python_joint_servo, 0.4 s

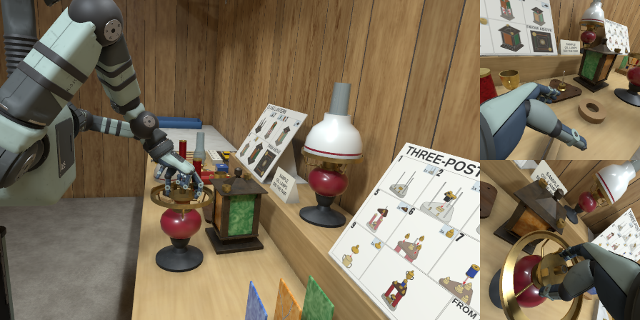R joints 149 -2 56 127 56 -4 42, 411 -38 196, -1 -1 -100, 97 -24 -1, 62, tips 13 4 104, 20 79 107, 6 79 105, -8 36 47. L joints 131 101 38 98 38 -41 -65, 399 366 108, -10 -81 -57, -99 13 -1, 81, tips 13 10 103, 18 -89 104, 3 -90 105, -11 -90 102. Torso joints 709. Base. Camera 345 -840 502, 25 93 -25, 97 -24 8
right.servo_j([2.599, -0.037, 0.975, 2.219, 0.977, -0.074, 0.741])
right.gripper.move(0.062)
right.move_thumb(0.013, 0.004, 0.104)
right.move_index(0.020, 0.079, 0.107)
right.move_middle(0.006, 0.079, 0.105)
right.move_ring(-0.008, 0.036, 0.047)
left.servo_j([2.281, 1.762, 0.665, 1.702, 0.655, -0.718, -1.142])
left.gripper.move(0.081)
left.move_thumb(0.013, 0.010, 0.103)
left.move_index(0.018, -0.089, 0.104)
left.move_middle(0.003, -0.090, 0.105)
left.move_ring(-0.011, -0.090, 0.102)
torso.move(0.709)
base.move(0.000, 0.000, 0.000)

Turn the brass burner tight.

right.servo_j([2.598, -0.059, 0.977, 2.203, 0.994, -0.094, 0.783])
right.gripper.move(0.047)
right.move_thumb(0.017, 0.050, 0.092)
right.move_index(0.019, 0.061, 0.107)
right.move_middle(0.005, 0.053, 0.100)
right.move_ring(-0.008, 0.035, 0.048)
left.servo_j([2.282, 1.761, 0.663, 1.702, 0.652, -0.718, -1.141])
